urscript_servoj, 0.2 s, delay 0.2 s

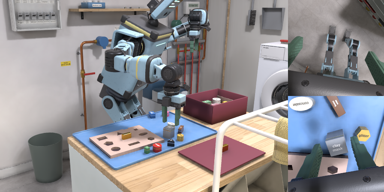R joints 102 80 -79 72 -91 87 -83, 442 -652 73, 0 1 -100, 96 -27 0, 50. L joints 139 38 -82 125 -62 97 -90, 342 128 271, 0 0 -100, 0 -100 0, 110. Torso joints 420. Base. Camera 792 -1782 535, -37 88 -29, 92 39 0
servoj([1.7772, 1.4027, -1.3821, 1.2486, -1.5882, 1.5190, -1.4541]) # right
rq_move(138) # right
servoj([2.4196, 0.6587, -1.4348, 2.1794, -1.0824, 1.6902, -1.5678]) # left
rq_move(0) # left
set_torso([0.420])
set_base([0.000, 0.000, 0.0000])

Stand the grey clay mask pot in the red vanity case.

servoj([1.7722, 1.4070, -1.3817, 1.2341, -1.5883, 1.5139, -1.4935]) # right
